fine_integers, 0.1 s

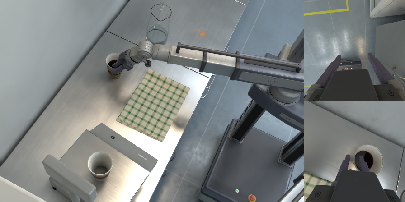R 264 -894 105, 7 -53 -84, -94 -32 12, 26. L 787 -154 68, 0 0 -100, 0 -100 0, 80. Camera 1111 -450 1434, -50 -14 -85, -44 89 11
26358,-89356,10460,21951,-15247,5315,2582,78741,-15386,6757,-31397,0,13,8000

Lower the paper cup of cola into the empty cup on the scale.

26376,-89375,10443,21958,-15249,5305,2582,78759,-15384,6791,-31406,0,8,8000
